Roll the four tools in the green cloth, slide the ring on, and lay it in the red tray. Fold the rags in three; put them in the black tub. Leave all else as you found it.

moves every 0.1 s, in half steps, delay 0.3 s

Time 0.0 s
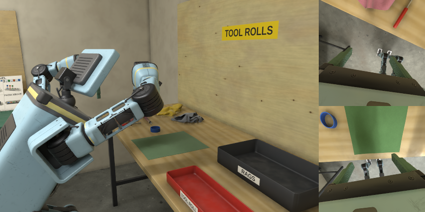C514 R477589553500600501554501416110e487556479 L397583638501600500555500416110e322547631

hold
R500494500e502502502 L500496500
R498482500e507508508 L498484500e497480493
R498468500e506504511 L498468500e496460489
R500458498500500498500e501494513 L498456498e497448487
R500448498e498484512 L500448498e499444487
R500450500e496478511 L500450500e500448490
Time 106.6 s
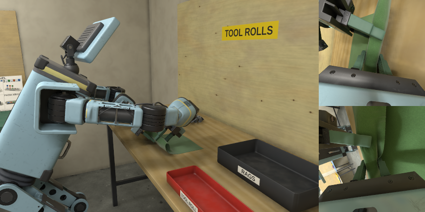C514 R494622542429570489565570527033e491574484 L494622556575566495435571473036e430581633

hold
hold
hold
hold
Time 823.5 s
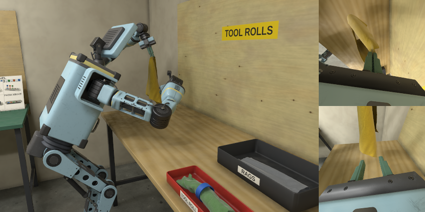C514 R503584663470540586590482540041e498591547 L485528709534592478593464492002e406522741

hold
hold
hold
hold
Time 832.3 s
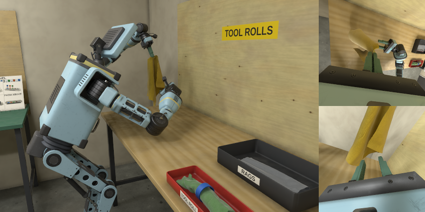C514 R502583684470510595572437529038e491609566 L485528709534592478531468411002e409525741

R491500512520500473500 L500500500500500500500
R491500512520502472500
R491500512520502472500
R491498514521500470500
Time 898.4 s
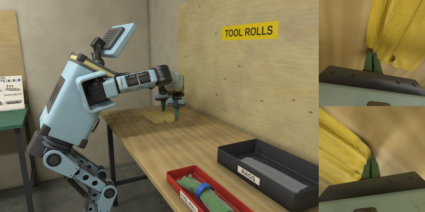C514 R523625661497600506597504476003e501547588 L502626716500600498409499459002e427571736

R480476496514470503500e505490466 L484482497495504497500
R478482496512470500500 L482484498497502495500
R478488496511472498500 L482488496497502495500
R479492494507474497500 L484492497497502495500
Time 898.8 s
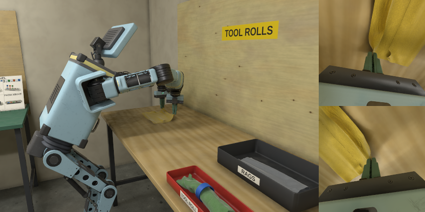C514 R519620661494599513600507493003e502545581 L499622715501600494408499462002e424570739

R477494493507476497500 L485494495497502495500
R477494493507476495500 L482496496499502496500
R477496493507476495500 L481496494499504496500
R477496491505476497500 L481496494499504496500
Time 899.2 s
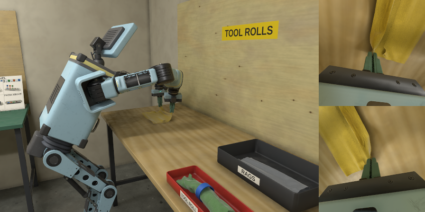C514 R514617659492598518599505514003e503544575 L496620714505600492407502463002e420570743

R477498491503474496500e500496490 L482498496
R477500493503474496500e500496492 L482498496500502498500
R477502493501474496500e499496494 L483500494
R477504493499474494500 L485502495502500498500
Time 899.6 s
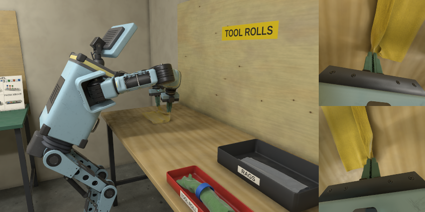C514 R509616658491597521594501535003e503544572 L491619713508599491406504465002e416571746

R479508494498474491500 L485506495
R479510494498472489500 L484508497504502501500e493494505
R479512494497472487500 L484510497504502503500
R481514494495472487500 L486510497504500503500
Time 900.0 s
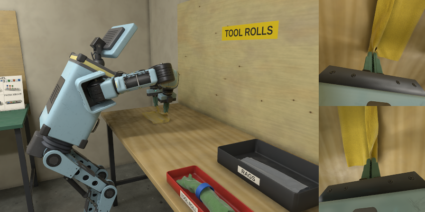C514 R504617656491598519585497552003e503543571 L488619712509599492406506466002e413571748

R483516494494474489500 L486514497504500503500
R482516496496474491500 L489512496504500503500
R484520497493472492500 L489512496504500503500
R487522495491472494500 L489514496505500505500
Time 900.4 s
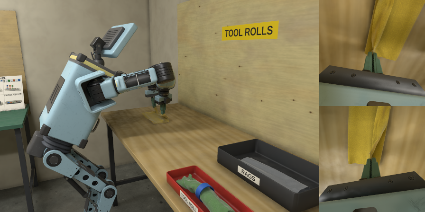C514 R500619655496599515574492567003e503543573 L485621712507600495406505466002e412571749

R487524495489472494500e497502526 L490516498505500507500
R486522497487472495500e495502532 L490516498505500507500
R488518498487476495500e495504532 L492512498503500507500
R493514496488482498500e495500525 L494508499503500507500
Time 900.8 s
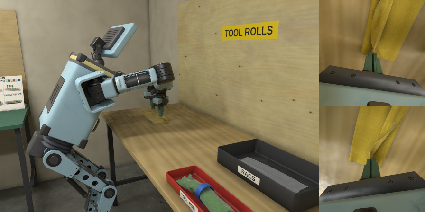C514 R497624654499600510558493581003e503544577 L482624711504600498406503467002e413572748

R496508497492488498500e497500514
hold
hold
hold
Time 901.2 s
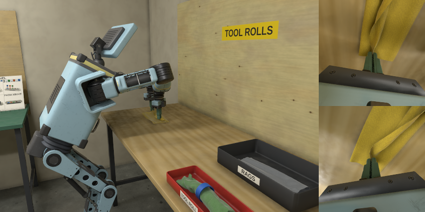C514 R495628653500600500544500590003e502544582 L481627710499600500406499466002e414573747

hold
hold
R498500500 L496500499
R495500497 L493502496
R491500496 L489502496
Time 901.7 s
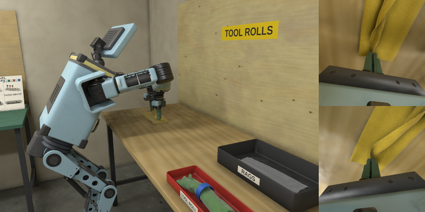C514 R495627653501600500543500590003e502544582 L481626711499600500406499466002e414572747

R487502495 L487500495
R487502495 L486500497
R490500498500500500510 L490502498500500500510
R498500502500500500509 L498502500500500500509
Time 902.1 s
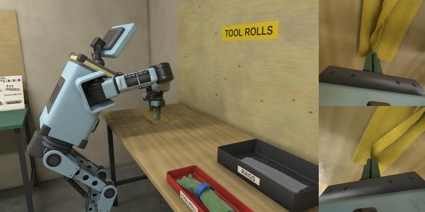C514 R493628653501600500543500590003e502544582 L479627710499600500406500466002e413572748

R501500506500500500516 L502500500500500500510
R503500507 L506498501
R505498507500500500516 L508498502500500500519
R505498507 L508498502
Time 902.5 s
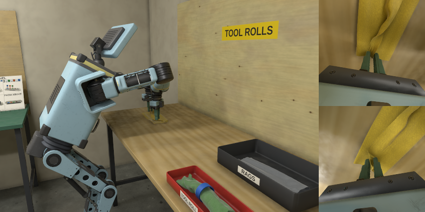C514 R492628653501600500543500590016e502544582 L478627710499600500406500466012e412573749

R502498509500500500509 L506496501500500500509
R503496507 L505494503
R503494507500500500510 L505494503500500500510
L504496501
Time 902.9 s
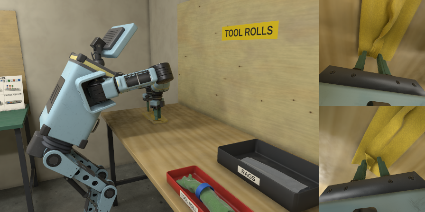C514 R493627655501600500543500590041e502544583 L479626710499600500406500466040e413572748

R502498502 L504496501
hold
R500498500
hold
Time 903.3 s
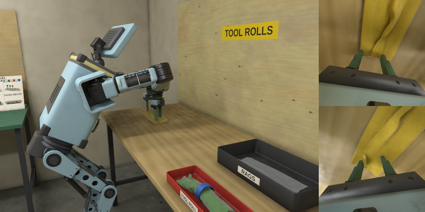C514 R493626656501600500543500590051e502544584 L480625710499600500406499466050e414572748

hold
R498502498 L500502492
R497506495 L501504486
R495508493 L500506482
R494508491 L498508479
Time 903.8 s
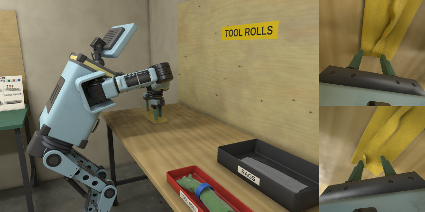C514 R493626655501600500543500590051e502544584 L480625710499600500406500466050e414572747

R494508489 L495510483
R493506486 L495512487
R493504486e500490492 L490508490
R493502486e500490490 L485504493
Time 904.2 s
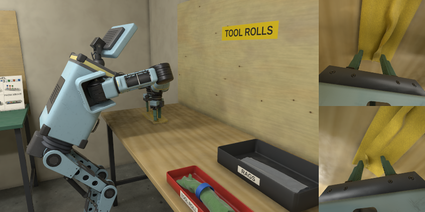C514 R492628653501600500543500590051e502545583 L480627706499600501406500466050e415573746

R493500486 L481502494
R491502486 L477502493
R491500484 L475500493e488494510
R491500484 L475500493
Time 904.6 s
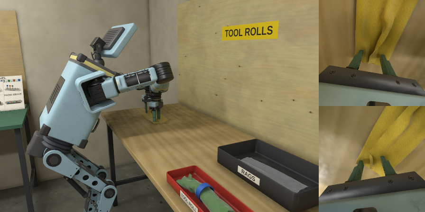C514 R490629650501600500543500590051e502543580 L477628704499600500406500466050e414574747

R491500484 L475498491
R491500484 L473500490
R492500482 L473500490
R490500481 L473500492
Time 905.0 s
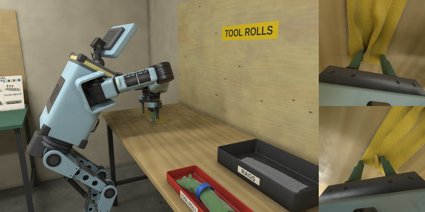C514 R488629647501600500543500590051e502543578 L472628702500600501406500466050e411573749

R488500479 L473500490
R488500479 L473500490
R490500480 L473500490
R490500481e498490489 L475500491
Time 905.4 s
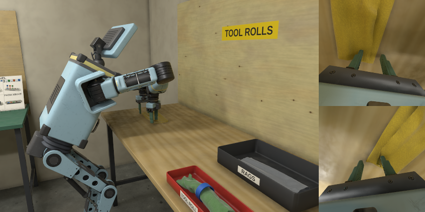C514 R486629643501600500543500590051e503542574 L466628700499600501406500466050e408574751

R491500484 L479500492
R492498488 L483498494
R496490491500502500500 L488490498
R498482491500504500500 L492482498
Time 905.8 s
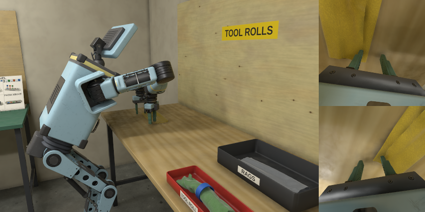C514 R484629639501600500543500590051e502541572 L460628698499600501406500466050e406574752

R497478493500506502500 L495476497
R497480495500506502500 L496478497
R498486500 L498486500
hold
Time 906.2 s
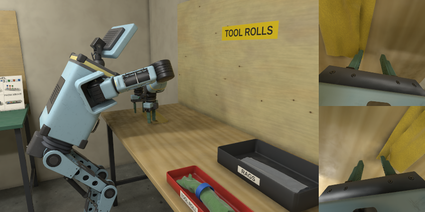C514 R483625637501600500546500589051e502539569 L458625698499600501406500466050e405573753

hold
hold
hold
hold
R502500502500510498500 L504500501
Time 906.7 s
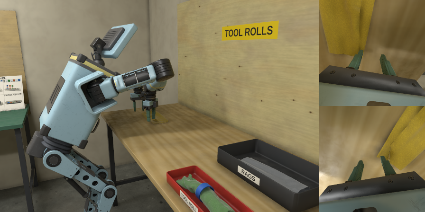C514 R483624637500600500547500588051e502538569 L458623698499600501406500466050e405572753

R503498507500520498500 L507500504498500498497e500494498
R506496511502526500500 L513502507e498492502
R507496516502530500497 L516502511
R507498518502534498500 L520502512500498498500
R508496518502534498500 L522500513501498496500
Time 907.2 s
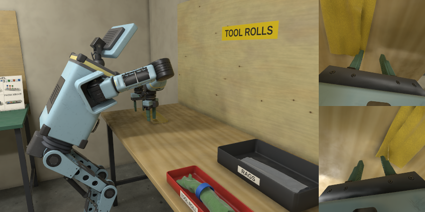C514 R483623638501600500557499582051e502538570 L460623698500600500406500466047e405571753

R508496518502532498500 L518502512501500496500
R507498518502532498500e497494516 L516502510499500496497
R506502520502530498500e496492518 L513504507
R504504519502528498500e496494518 L511506508500500498500
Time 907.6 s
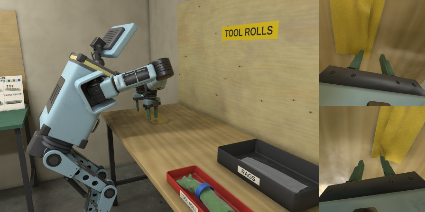C514 R485622642502600502576497565048e502537572 L464623701502600500406502466047e406571752

R504510519502528498500 L509510506503500496500
R504512519502526498500 L509510506
R501510515502522498500 L507508504500500498500
R500508510502518498500 L504506503500500498500
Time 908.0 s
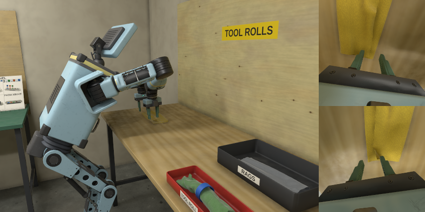C514 R486623646505600503588495547048e501537577 L466625703504600500406504466044e406572752

R501504504500512500500
R500500500500504500500
R500500500
hold
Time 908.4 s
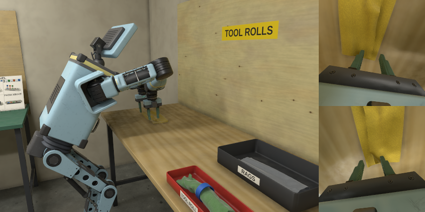C514 R487625649506600503594494534048e501538579 L467626703506600501406506466044e406573752

L502500500
R500506500 L502504500
R502512502 L502508500
R502518502 L502512500
R502520502 L502512500
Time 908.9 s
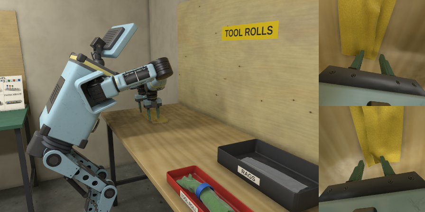C514 R487626649506600503594493534048e501538579 L468626703506600501406506466044e406573752

R500518500 L502512500
R500512500 L500508500
L500504500
hold
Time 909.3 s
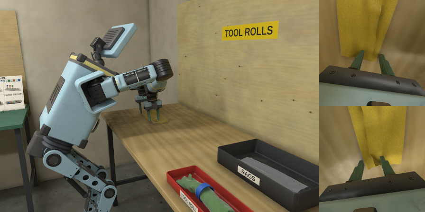C514 R487629649506600503594493534048e501540580 L468629703506600501406506466044e406574752

hold
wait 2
R502502500 L500504500
R502506500 L500506500
R500508500 L500506500
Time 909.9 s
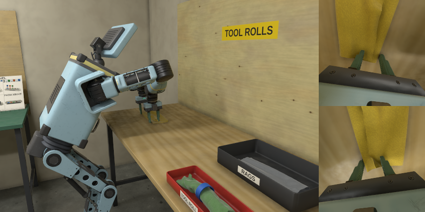C514 R487630649506600503594493534048e501541581 L468629703506600501406506466044e406574752

R500508500 L500506500
L500506500
R500508500500500500496 L500506500500500500496
R500506500
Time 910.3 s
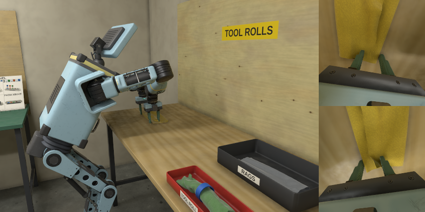C514 R487631649506600503594493534047e502541581 L468630703506600501406506466044e406575752

hold
R502506500500500500497 L500508500500500502497
hold
L498506500
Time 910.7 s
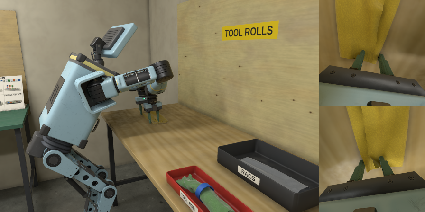C514 R487631649506600503594494534044e502541581 L468630703507600501406507466041e406575752

R502506502500500498496 L498506502498500502497
R504506503 L500506502
R504506503502500500495 L500506500500500502495
L502508500
